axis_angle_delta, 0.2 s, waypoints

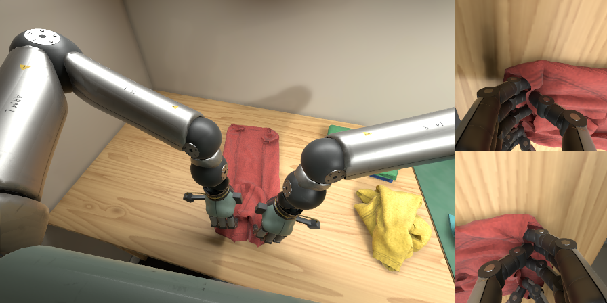R 308 -58 30, -7 18 -98, -100 -1 7, 0, tips 0 -6 145, 23 -3 144, 0 11 149, -23 -5 144. L 326 46 30, -6 -18 -98, 100 1 -6, 0, tips 0 6 143, 23 -5 145, 0 -11 147, -23 -4 145. Base. Head 10 52. Camera 129 13 599, 60 11 -79, 17 -99 0

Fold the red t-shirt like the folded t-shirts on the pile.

right position: 0.6 -0.1 0.9; rotation: 0.05 -0.24 -0.97 1.8; thumb: 0.0 1.1 -0.6; index: 0.0 0.0 0.0; middle: 0.0 -1.2 -0.4; ring: 0.0 0.0 0.0
left position: 0.4 0.3 1.0; rotation: 0.04 -0.21 0.98 2.0; thumb: 0.0 -0.5 -0.2; index: 0.0 0.0 0.0; middle: 0.0 0.7 -0.2; ring: 0.0 0.0 0.0
base: 0.0 0.0 0.0
